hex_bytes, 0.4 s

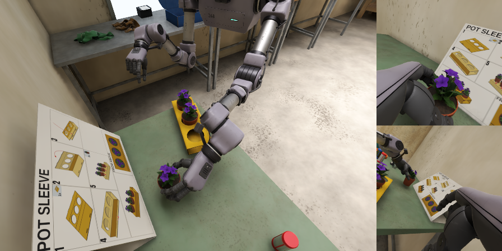R -233 448 674, -6 87 -49, -12 -50 -86, 47, tips 15 4 124, 24 88 125, 5 43 74, -11 40 66, -27 37 59. L -78 503 221, -81 59 6, 12 6 99, 61, tips 14 -9 124, 24 -85 125, 5 -84 125, -12 -41 57, -27 -38 53. Base. Camera 1445, -3 75 66, 100 4 0

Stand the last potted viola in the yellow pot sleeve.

8008008008008008008248008008008008008008008008008008008008008008009DD9236216E78128D284A8008008008008008008008008008008008007FE7F67EB800800800
